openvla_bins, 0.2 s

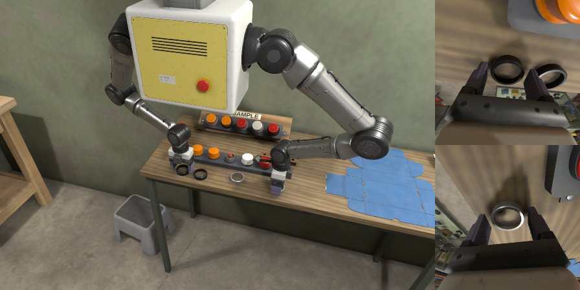R 245 162 1246, 1 79 61, 33 -58 75, 71. L -152 97 1337, 1 79 61, 95 19 -26, 71. Base. Camera 914, -1 -79 -61

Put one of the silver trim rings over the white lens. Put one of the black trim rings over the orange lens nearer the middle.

128 131 130 128 128 128 193 128 130 130 126 127 127 191 128 128 128
